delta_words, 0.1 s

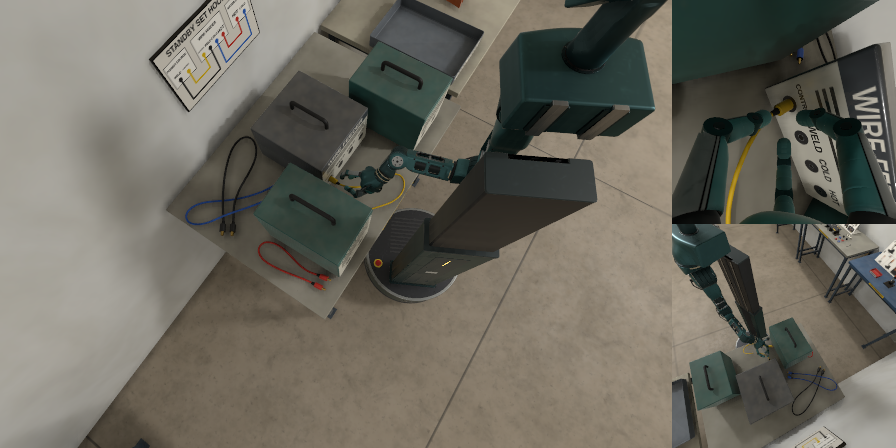R 13 1190 529, -75 61 25, -1 -40 92, 35, tips 0 -26 153, 22 13 152, -23 13 152. Base. Camera 2102, -3 96 29, 100 3 0

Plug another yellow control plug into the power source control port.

R right 1 away 4 cw 1 close 1t500500500i500500500m500500500 B500500507
